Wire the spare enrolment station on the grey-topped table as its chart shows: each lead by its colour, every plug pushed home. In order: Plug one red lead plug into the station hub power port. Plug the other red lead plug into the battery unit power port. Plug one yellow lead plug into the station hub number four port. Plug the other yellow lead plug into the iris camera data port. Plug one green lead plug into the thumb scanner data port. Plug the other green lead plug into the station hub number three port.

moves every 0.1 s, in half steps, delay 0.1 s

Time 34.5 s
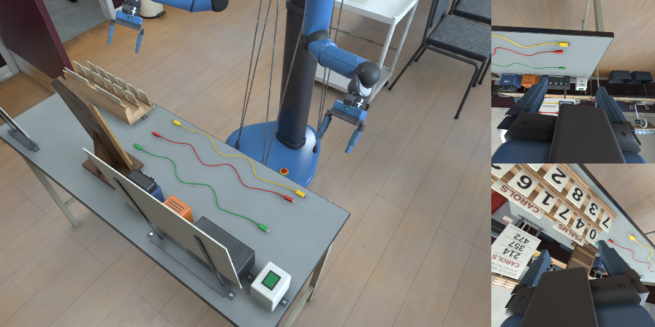C551 R373698564469578446590542509094e465675616 L563706440461575447574490433094e557677545

hold
B502503501
B506511505
B512522510
B517532514
B522540518
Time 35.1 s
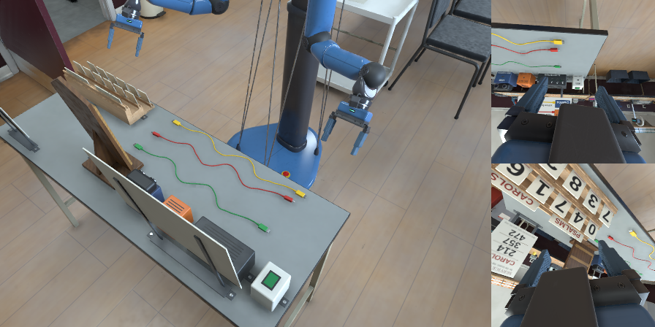C551 R375699555471578445590542511094e466675610 L567705435462575445575490435094e559677540

B526547521
B528552523
B529555524
B529554525
B529552524
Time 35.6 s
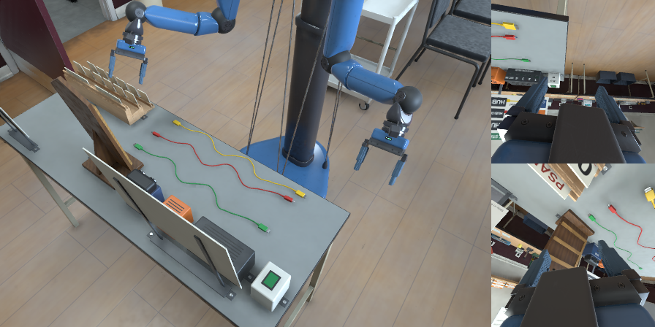C551 R386699513475578443589542518094e473675575 L587706409467575443580490440094e571677513

B526549522
B523543519
B519535516
B514525512
B508515507
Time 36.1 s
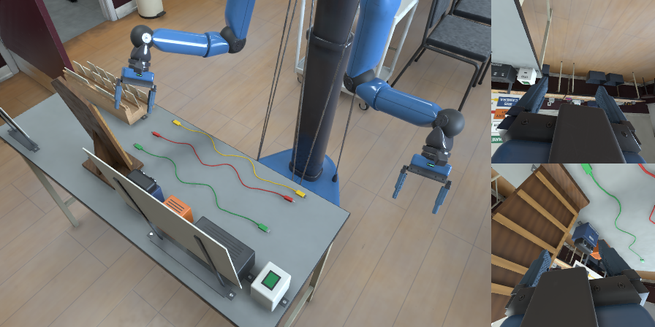C551 R402698471480579442587542526094e482675542 L611707384471575441584491447094e585677488

hold
hold
R497500506
hold
hold
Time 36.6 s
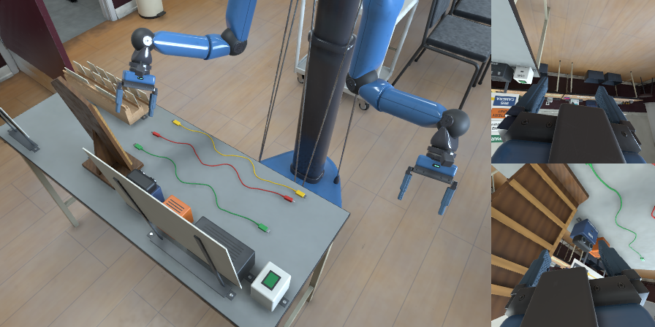C551 R403699469480578441587542526094e484675537 L613706384472575440585490448094e588677484

hold
hold
hold
hold
R492502501503500508500 L483498476498502496500
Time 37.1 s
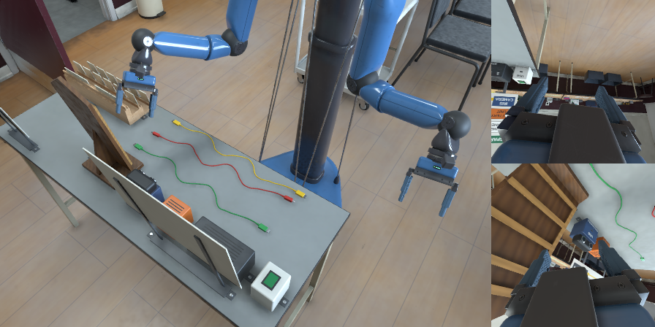C551 R404698468480578441587542526094e484675537 L613707383472575440585491448094e588677484

R484504500506500517500 L463500448497504492500
R480508499509498523500 L446504439496508482500
R478510501514498526460 L432504442492512471460
R476510505516498528460 L424502457489516465460
R477508511517498526460 L424502476489518461460
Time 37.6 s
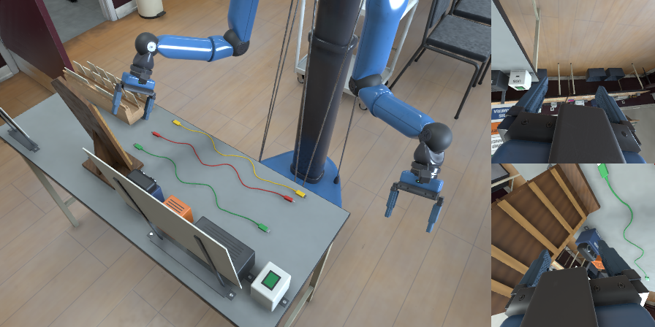C551 R399701468466578448577555532094e486675537 L599707370480576439577474442094e589677481

R480510515519500524500 L430502491493518459500
R484510516521500523460 L434502501495520460460
R486512518523500523460 L438506506499520462460
R488512520525498521468 L441508512501518460500
R493512521527498519500 L440508518503520459500
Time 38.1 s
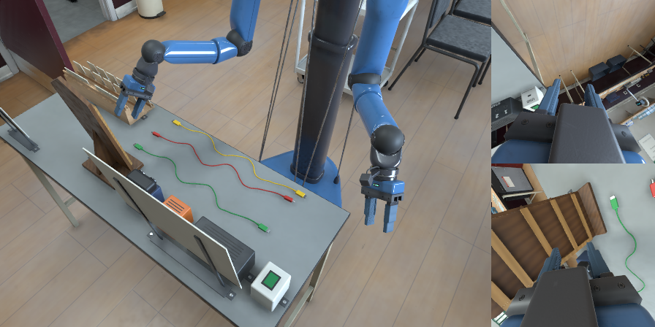C551 R394704473449578463563563545044e489676537 L581708369499578437550446432042e589677484

R493512523526500517500 L441508524507520461500
R495512527528500514500 L441508530509520462500
R502514528530500512500 L442508534511520462500
R506516529532500510500 L443510540513520464500
R508516529531500506500 L443512542515520464500
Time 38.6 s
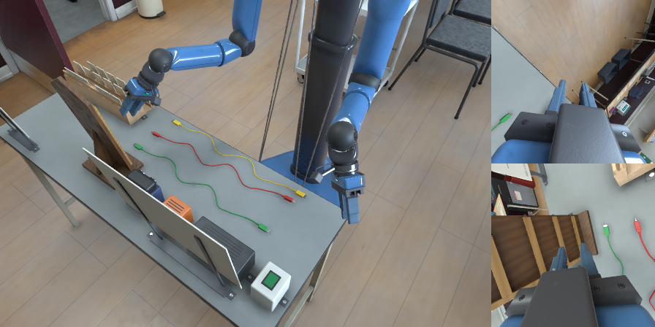C551 R393707480438577484554556562028e491676538 L564711377517579441513439422029e589677482

R510516529531500504500 L443514546520520465500
R514516530533500504500 L442514550522520467500
R516518530533498502500 L441514556522522469500
R520522532532498498500 L441516560524522469500
R526524531531500494500 L442518564526522470500
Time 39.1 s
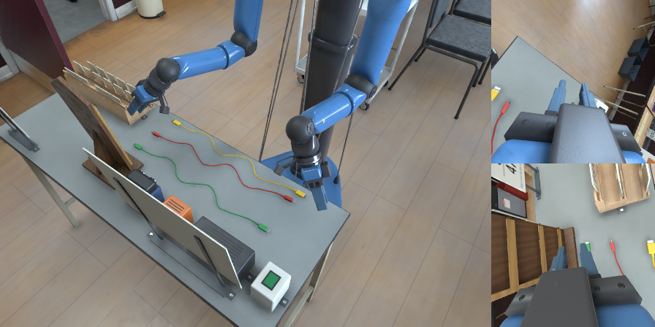C551 R397712488436576507552536577028e493676538 L548715391533580450478456413029e585677477

R530526528531500494500 L441520570529522472500
R532528528529500492500 L441524576531520476500
R534534528529500490500 L446528578531520478500
R531538524525500489500 L455534576528518482500
R526538517519502489500 L465538575524514487500
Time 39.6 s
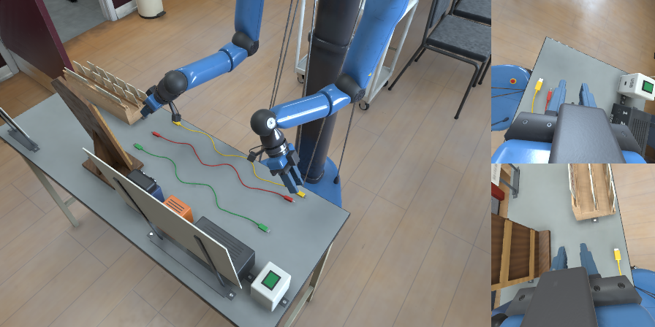C551 R405721496441576529553509584028e494676538 L532721411545582464452488413029e575676473

R517534510511502493500 L482536561517508492500
R509528505506500497500 L497530541510504497500
R504516501 L503518522
hold
hold
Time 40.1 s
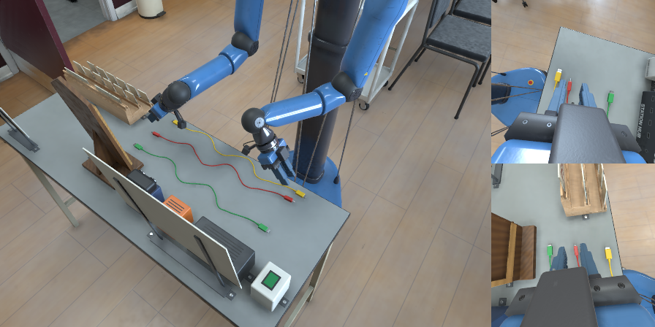C551 R409728498445575535554500584028e494676537 L529728423548582469447500416029e574676475

hold
L500500500
hold
R500504500 L500504500
R500516500e500518500 L500518500e500518500
R500532500e500536500 L500534500e500536500
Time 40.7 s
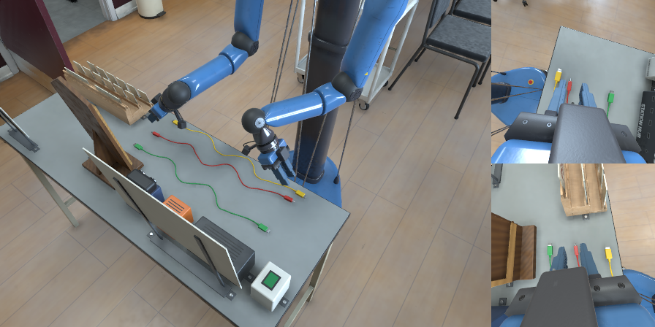C551 R408728498445576535554500584028e494676537 L529728423548582470447500415029e574676475

R500544500e500544500 L500544500e500544500
R500548500e500542500 L500546500e500542500
R500544500e500540500 L500544500e500540500
R500532500e500540500 L500534500e500540500
R500516500e500528500 L500518500e500528500
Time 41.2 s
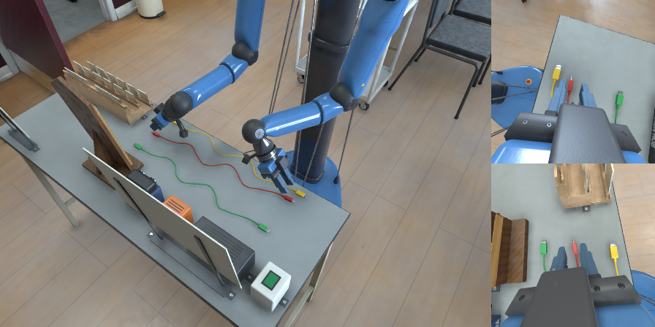C551 R408739498445576535554500584028e494687537 L529739423548582470447500415029e574686475

hold
hold
hold
hold
R489514507500498498500 L506516499
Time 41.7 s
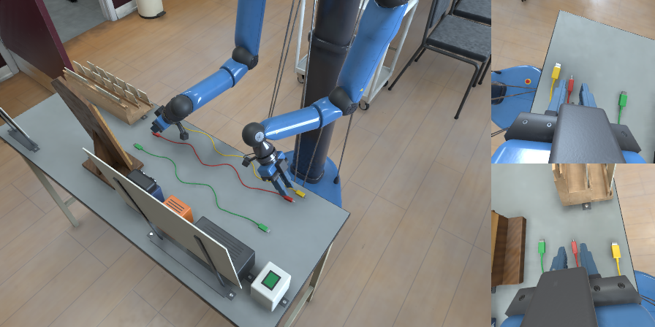C551 R408742498445576535554500584028e494691537 L529743423548582470447500415029e574690475

R479528513 L512530498502498500500
R485536510500498500500 L510536499
R493538505 L504536499
R498532502 L500530500
R500524500 L500522500
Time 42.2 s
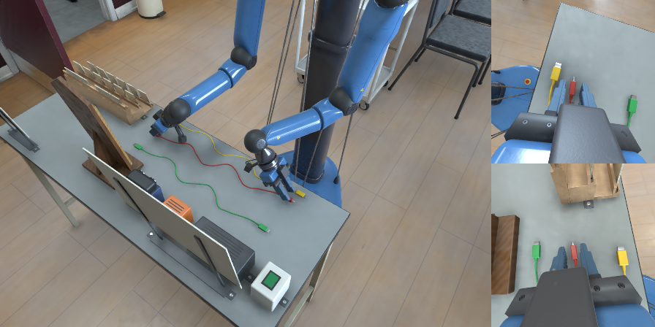C551 R405750500445576534553500585028e493690536 L531750423548583471447501415029e574690475

R502514500 L500512500
hold
hold
R500500502500500500472 L502500500500500500471
hold
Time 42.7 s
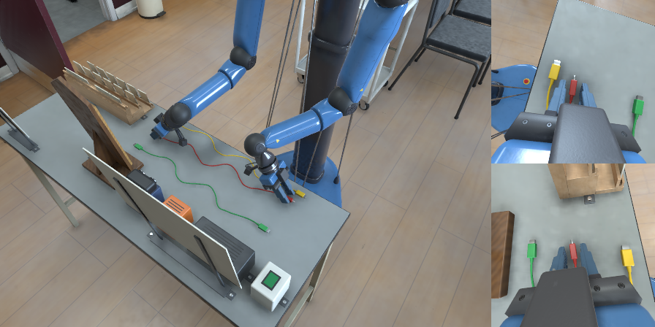C551 R405753500445576534553500585028e492690536 L531753423548583471447500415029e573690474

hold
hold
hold
hold
hold
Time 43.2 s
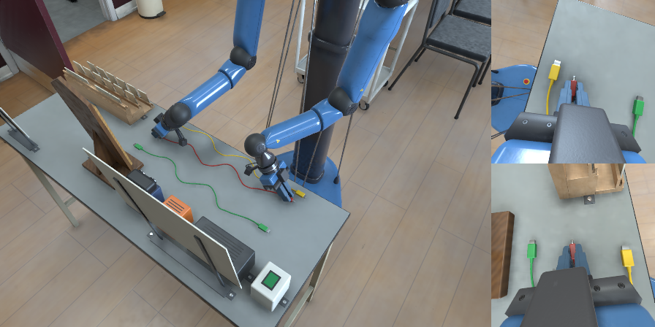C551 R405753500445576534553500585011e492690536 L531753423548583471447500415011e573690474

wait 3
R500486500 L500486500
R499472496500498500500 L498470498500502500500
R502460482500490500500 L490460487500512500500
R504454465500480500500 L481456474500522500500
R504462453500474500500 L473462465500530500500
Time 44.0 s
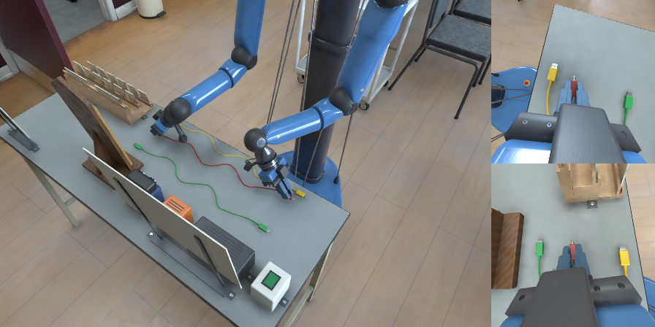C551 R405748499443576532550500587011e493691537 L530748421547583469444500417011e574690475

R505474445500470500500 L469474462498534500500
R508482440500468500500 L465482462498536500500
R511486442500468500500 L463486464500536500500
R514488440498468500500 L462488469500536500500
R516490439498468500500 L460490471500536500500
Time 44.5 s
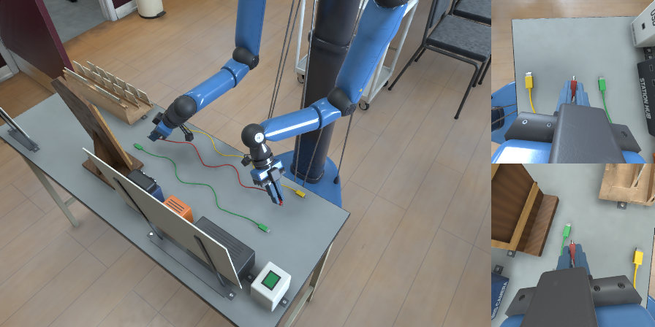C551 R408740482436576513520500598011e495691536 L520741411533583455419501442011e572690473

R519492441500468500500 L458492471500536500500
R522494439500468500500 L458494473500534500500
R524494438500468500500 L457494477500534502500
R526496440500468498500 L455496482500536502500
R528496440498468500500 L454496484498536500500
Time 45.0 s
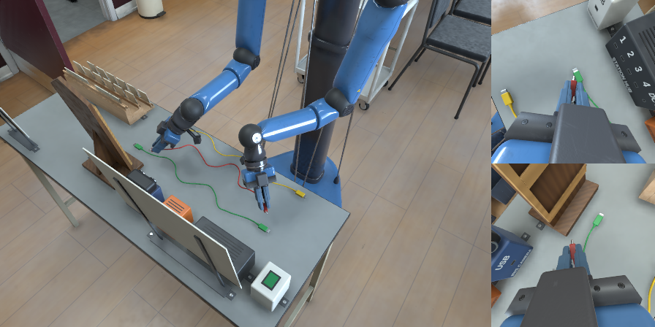C551 R414739465435576494489499599011e495691536 L508739403516583446404500472011e570689472

R532496439498468500500 L454498484498536500500
R535498441500468500500 L454498488500536502500
R537500441500468500500 L454498490500536502500
R539502442500468498500 L453500492500534500500
R541502444500468498500 L453504496500534500500
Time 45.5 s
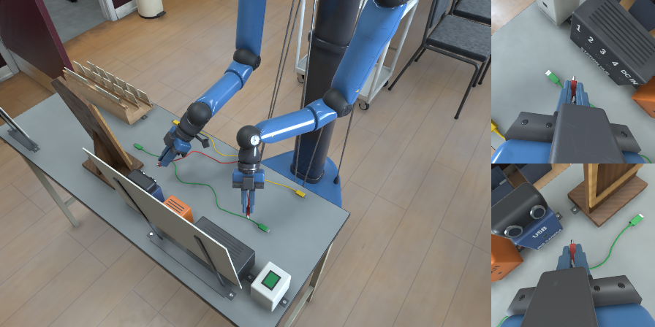C551 R423738448440576474460500592011e496690534 L495738400496582444400500507011e568688471

R545504444498466500500 L454504500500536500500
R547506445498466500500 L454504502500536502500
R548506447500468500500 L454506504500536502500
R548508449500470500500 L456510506500536500500
R548514451500470498500 L459512507500534500500
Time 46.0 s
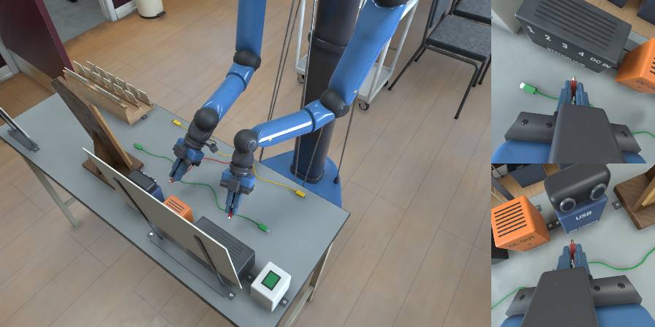C551 R435740432451576457433500575011e496690531 L482740400477582448408500540011e565688469

R543518456500472498500 L461516507500530502500
R532522468498480500500 L469522506500524500500
R521522479498486500500 L478524503500516500500
R511514489 L490514501502508500500
L498504500
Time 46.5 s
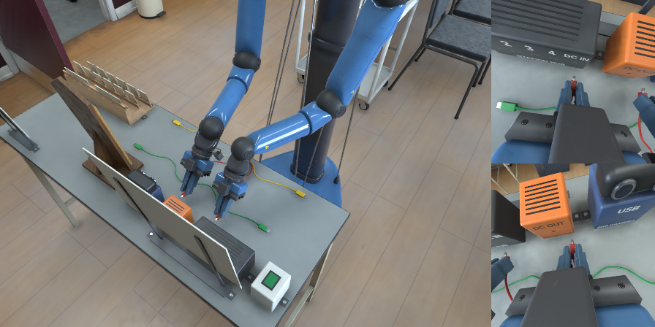C551 R444745423461576447420501560011e496689528 L473746401467583454420500560011e562686467

L500500502
hold
hold
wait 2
R512496486 L498496488498500502500
R522494471500500502500 L495494478
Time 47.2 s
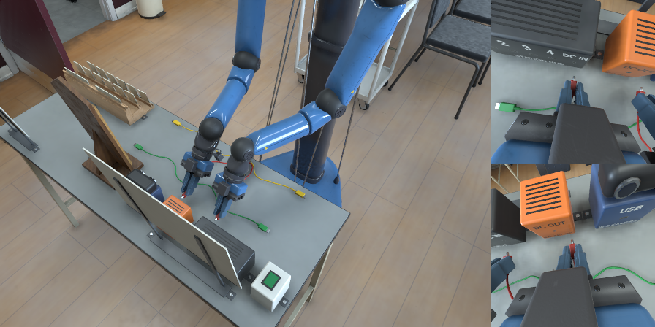C551 R444745423461576447420501560011e496689528 L473746402467583455420500560011e562686467

R522496467 L491494477
R516500470 L492498483
R505500477 L492500487
R498498484 L493500491498500500500
R494498489 L493498491
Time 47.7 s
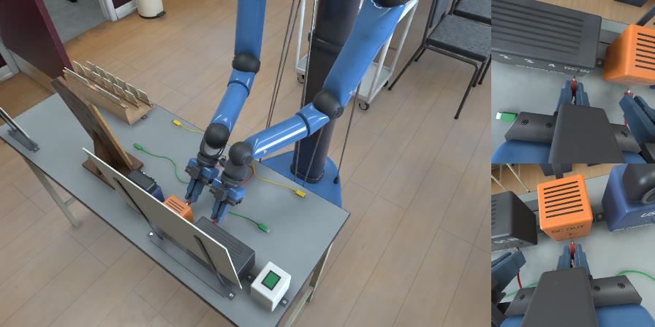C551 R449745415460575448420500560011e495688521 L471745396466582455420500560011e559685464

R493498491 L491498489
R493498491 L488500483
R493500489 L481500476
R485502480 L483500478
R478502473
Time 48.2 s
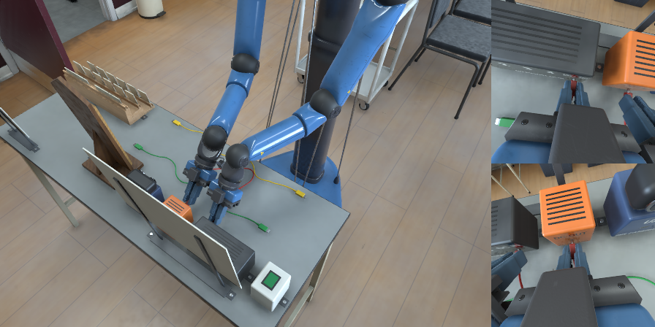C551 R448745413460575447420500560011e494687518 L470745394466582454420500560011e556683461

R483502476
hold
hold
R495500495 L495500495
R502500502 L500500502
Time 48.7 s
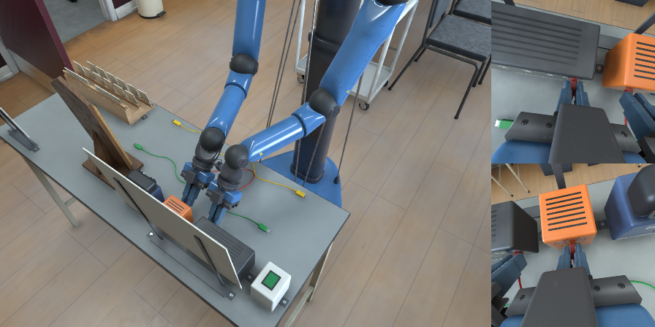C551 R446745411461576448420500560011e493686515 L469745394466583455420500560011e555682461

R502500504 L502500504
R502500502498500500500
hold
hold
R500498500 L500500500
